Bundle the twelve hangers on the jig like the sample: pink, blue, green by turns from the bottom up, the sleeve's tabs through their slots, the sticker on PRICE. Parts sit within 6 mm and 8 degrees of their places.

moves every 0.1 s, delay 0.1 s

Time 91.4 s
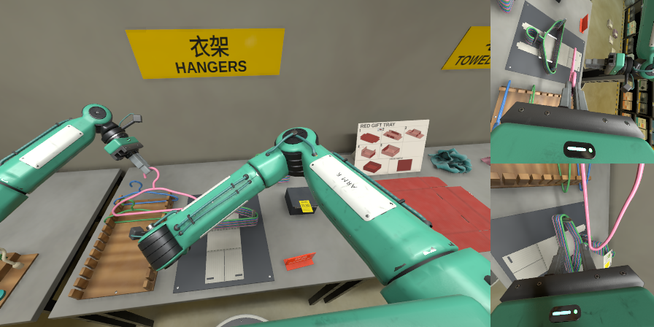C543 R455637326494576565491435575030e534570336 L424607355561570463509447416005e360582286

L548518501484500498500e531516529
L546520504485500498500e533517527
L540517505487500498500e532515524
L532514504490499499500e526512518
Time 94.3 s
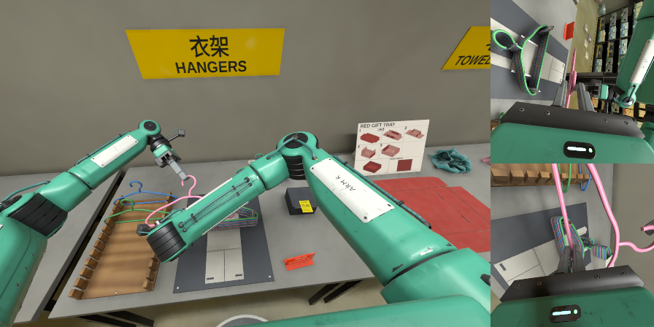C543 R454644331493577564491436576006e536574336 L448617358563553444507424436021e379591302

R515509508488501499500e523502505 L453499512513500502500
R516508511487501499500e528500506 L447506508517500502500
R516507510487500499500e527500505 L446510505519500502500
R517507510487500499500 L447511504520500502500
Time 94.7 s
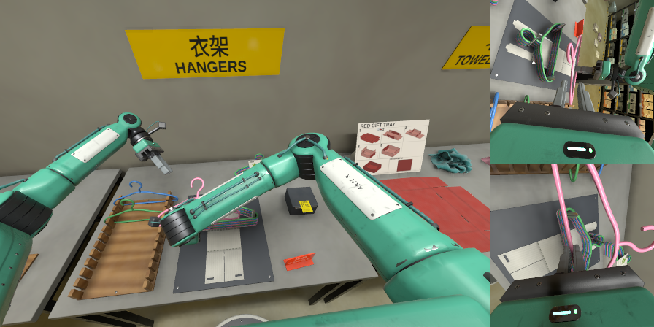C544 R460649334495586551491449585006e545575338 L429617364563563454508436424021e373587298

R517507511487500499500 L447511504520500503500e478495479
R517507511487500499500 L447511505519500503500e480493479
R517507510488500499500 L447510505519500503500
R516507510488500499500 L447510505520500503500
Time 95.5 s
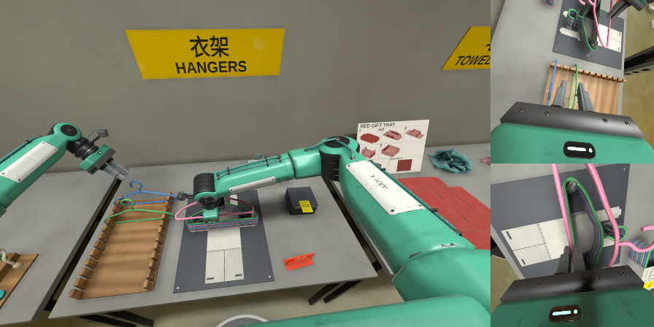C543 R473656343499599515489485598006e564578339 L383628370559581496510488401021e356585278

R512504507492500499500 L485530501507500501500
R507502503496500499500 L495518499503500501500
L500505498
R501499499500500500500
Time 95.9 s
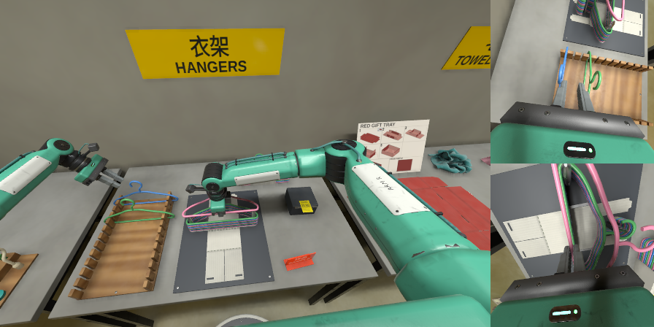C544 R478658346501600502489498599006e568580338 L374639371558582506510500401021e355588274

hold
hold
hold
R501504499 L502501510
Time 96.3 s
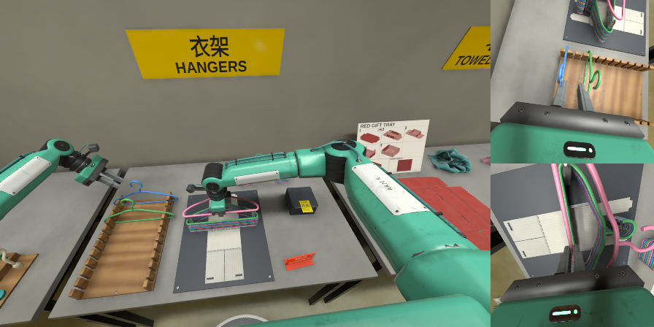C543 R478658347501600502489498599006e567580338 L374639371557582506510500401021e355588274

R501510499 L503504519
R501518499501501500500 L509511520500500501500
R501523500 L513516514500499501500
R501523499e495512497 L513517506
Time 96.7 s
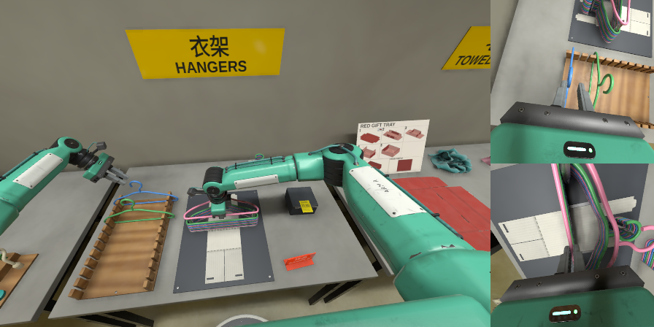C544 R478664346501600502490498599006e567583338 L376643378557582506511500401021e359589281

R501518499e496508498 L511514501
R501511499 L507508499
R501504499 L505503499
hold
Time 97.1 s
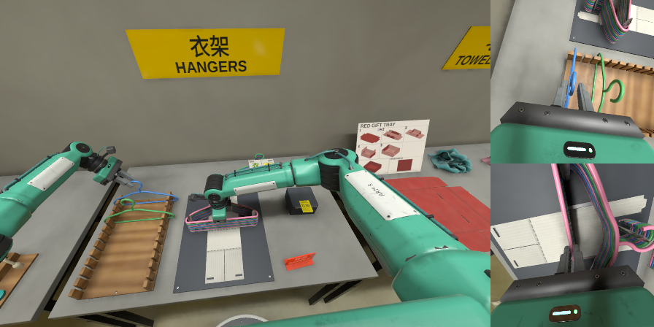C543 R478671347501600503490497599006e565586337 L379649379557582506511500401021e362592283

L502499499
R501499499500500500511 L501499499500500500478
hold
hold
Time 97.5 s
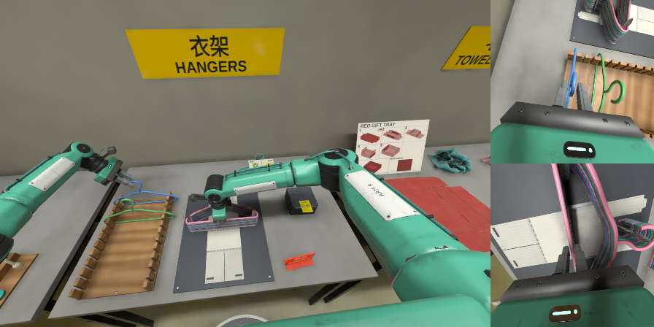C543 R478671347501600503490497599017e565587337 L380649379557582506511500401007e362592283

hold
R501497499500500501513 L502495499
R499485497502500501500 L502484499
R497472495505500501500 L501470499
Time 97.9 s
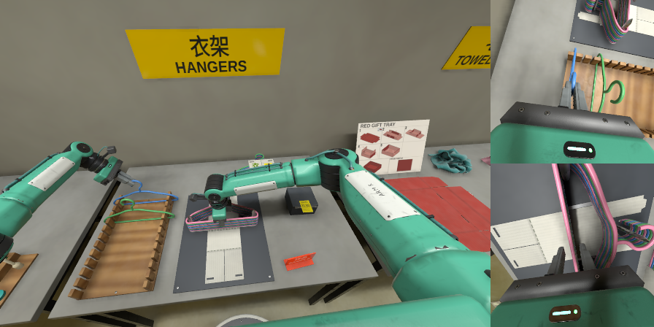C544 R478670347501600503490497599030e566587337 L380648379557582506511500401005e362592283

R490467488510500501500 L501456498
R483468482515500501500 L501448498e494479501
R479471479518500501500 L502446498e495478503
R478473480519500502500 L502446498e497480504
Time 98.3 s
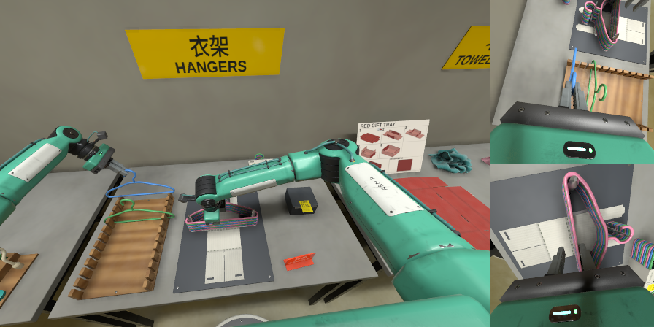C543 R472657341499598520490480597030e563580339 L380629379557582507511500401005e359586282

R479475480519500502500 L508447496498500499500e499482505
R480475480519500502500 L515451491495500499500e500484506
R480474479519500502500 L527462483491500499500e500488505
R480474479518500502500 L538474475487500498500
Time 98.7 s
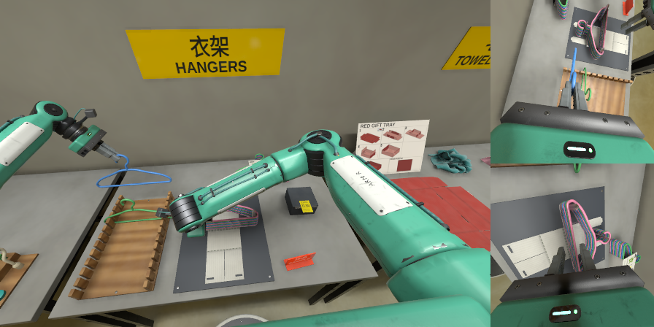C543 R462646333496588547491453588030e550573339 L384609377557582503512495401005e357578282

R482477482516499502500 L544487470484501498500
R486481485513499501500 L547496469482501497500
R493489491507500500500 L550501470482501497500
L550503473482500497500e507507508
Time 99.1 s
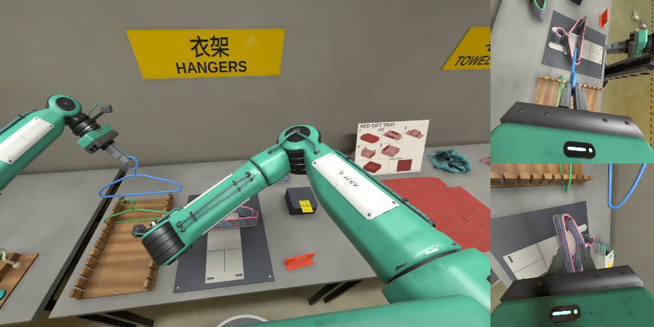C543 R455637326494576564491435576030e536569337 L402604365559579483511472405005e357577282

L551505477482500498500
L553508482482500498500
R501499499 L552513488482500497500
L551516494482500497500
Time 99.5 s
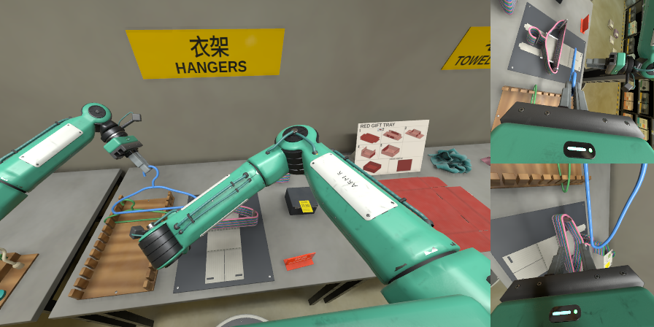C543 R455637326494576565492435576030e534568336 L423607356561570463509448415005e361581286

L549518500483500498500e530515528
R501499499501500501500 L548520504485500498500e532513528
L541517505487500499500
R501499499500500500500 L533514503490500499500
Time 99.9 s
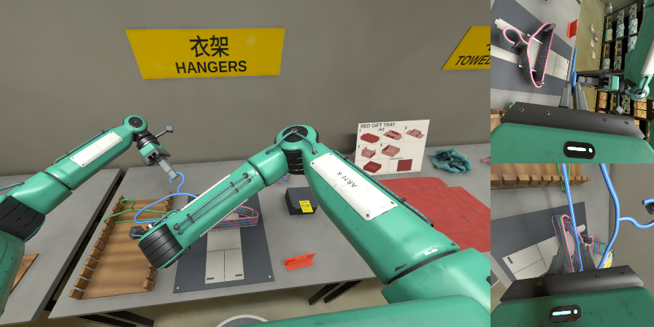C543 R455637326494576565492435575030e534568336 L443615356563557447507428431005e372588297

L519507501494500499500
hold
L501499499
hold
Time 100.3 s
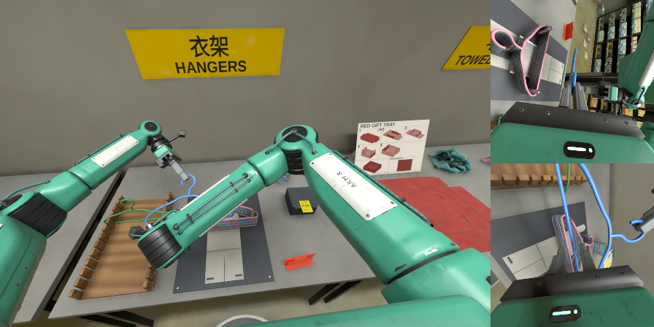C544 R454637326494576565492435576030e534568336 L450618357564552443506423437005e379591301

L501499499
hold
R501503503
R499508509500499500500
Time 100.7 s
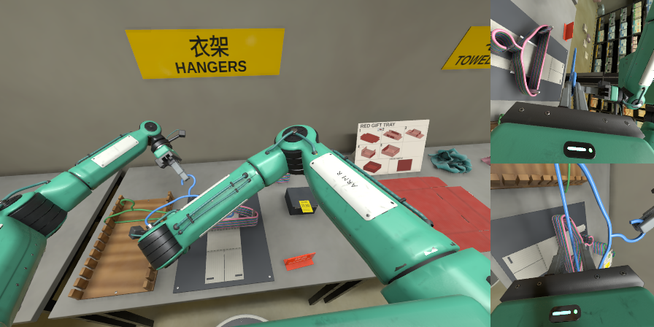C543 R454637326494576565492435576030e534568336 L450618357564552443506423436005e379591302

R498512512
R499512512
R500509508
hold
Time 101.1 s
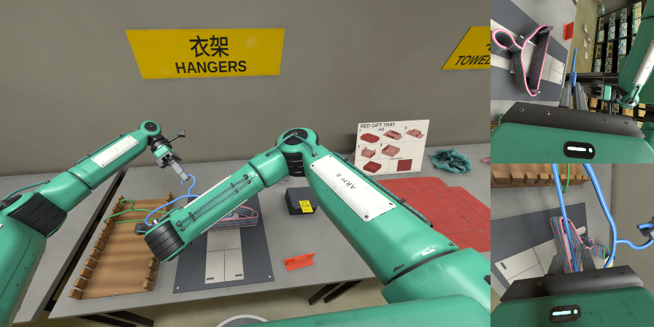C543 R454642331494576565491435576030e535570336 L450618357564552443506423436005e379591301

hold
R501499498500500500470
hold
hold
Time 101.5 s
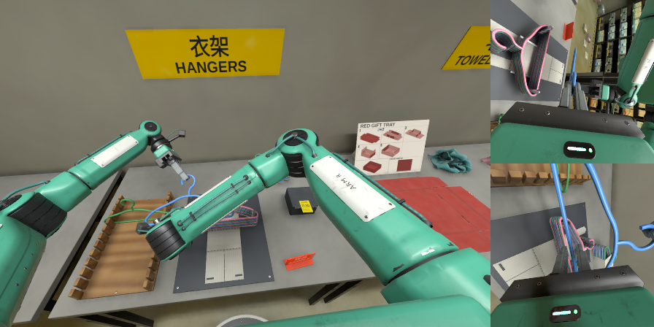C543 R453643332494576565491435576008e535571336 L450618357564552443506423436005e379591302

hold
L502499499500500501516
hold
hold
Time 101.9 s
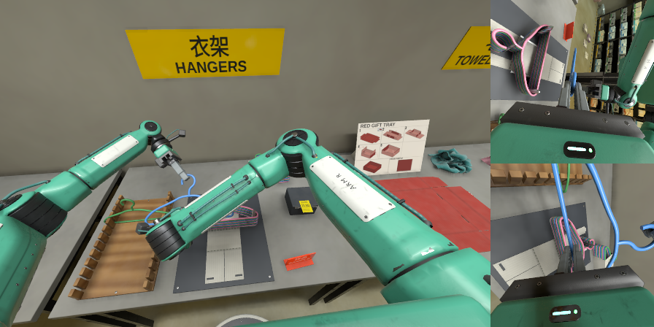C543 R453643332494576565491435576006e535571336 L450618357563553443507423436019e379591302

hold
R501500499 L499498500
R504504497498500500500 L490492506501500500500
R509509496494500500500e509503502 L478487511503500500500
R513510501491500499500 L463491507509500501500
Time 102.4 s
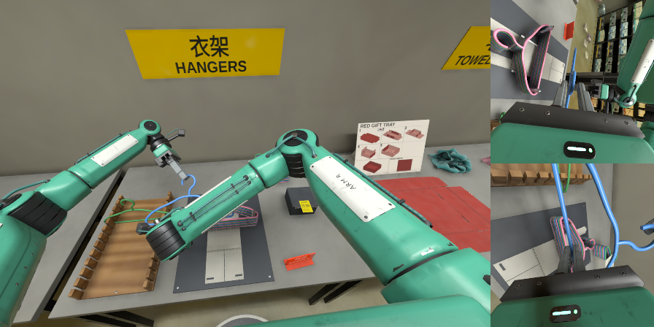C543 R454644331494577564491436576006e536572336 L448617358563553443507423436021e379590302

R515509507489500499500 L453500498514500502500
R516508510487500499500 L448506490517500502500e466493470
R517508510487500499500 L449509487519500502500e464493464
R517508510487500499500 L450511486520500503500
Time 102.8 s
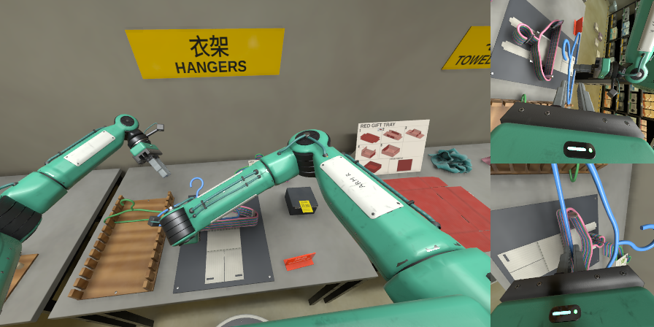C544 R460648334495586550490449586006e545573338 L429616359562563454508436423021e369586294

R517508510487500499500 L450510486519500503500
R517507511487500499500 L450510486519500502500
R517507511487500499500 L449510487519500502500
R516507510488500498500 L450510487519500503500e477491458
